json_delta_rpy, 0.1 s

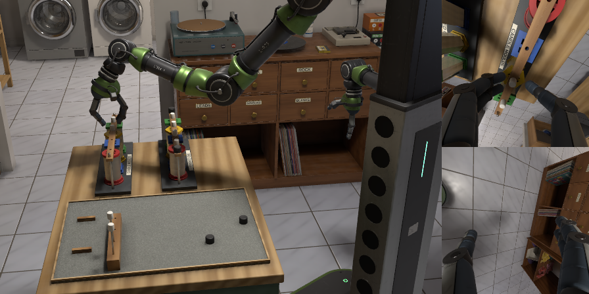R 384 -303 820, 50 -13 -86, 83 -22 51, 126, tips 0 -75 146, 12 74 147, -12 74 147. L 601 581 993, 6 -8 -100, 26 96 -6, 34, tips 0 25 145, 12 -24 146, -12 -27 147. Base. Camera -963 1337 1717, 71 -55 -44, -62 -79 -1

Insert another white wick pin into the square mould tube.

{"left": {"position": {"x": -23.2, "y": 12.4, "z": 0.6}, "rotation": {"roll": 0.0, "pitch": 0.3, "yaw": 2.1}, "grip": 0.34, "index": {"index_x": 0.0, "index_y": 3.8, "index_z": 0.2}, "middle": {"middle_x": 0.0, "middle_y": 3.1, "middle_z": 0.5}}}
